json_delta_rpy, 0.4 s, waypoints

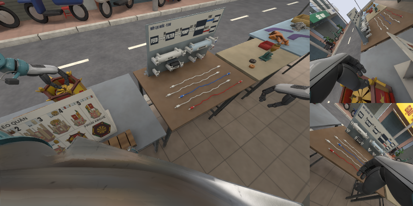R 520 -430 238, 3 -1 -100, 81 59 2, 21, tips 15 29 124, 24 65 125, 6 65 125. L 352 588 251, 0 0 -100, -94 33 0, 20, tips 15 -29 125, 24 -64 126, 7 -64 125. Base. Head 15 56. Camera 108 19 648, 54 15 -83, 26 -97 0

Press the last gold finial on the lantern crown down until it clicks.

{"right": {"position": {"x": -0.1, "y": -0.3, "z": 0.0}, "grip": 0.23, "thumb": {"thumb_x": 0.1, "thumb_y": 0.0, "thumb_z": 0.1}, "index": {"index_x": 0.0, "index_y": 0.1, "index_z": 0.0}, "middle": {"middle_x": 0.0, "middle_y": 0.1, "middle_z": 0.0}}, "left": {"position": {"x": -3.5, "y": -57.5, "z": 39.0}, "rotation": {"roll": 0.0, "pitch": 0.0, "yaw": 0.1}, "grip": 0.62, "thumb": {"thumb_x": -0.1, "thumb_y": 20.4, "thumb_z": 0.1}, "index": {"index_x": 0.0, "index_y": -19.7, "index_z": 0.0}, "middle": {"middle_x": 0.0, "middle_y": -19.6, "middle_z": 0.0}}, "head": {"pan": -0.1, "tilt": 0.0}}
